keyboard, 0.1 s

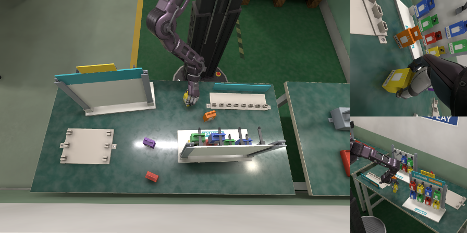R 110 864 421, -35 93 -14, 36 0 -93, 51, tips 12 1 105, 18 64 105, 3 67 105, -10 60 102, -23 72 92. Base. Camera 920, 4 94 34, 100 -4 0

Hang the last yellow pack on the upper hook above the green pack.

> d3 r12 s3 q1 x16 index 0 -2 0 middle 0 -1 0 ring 0 -1 0
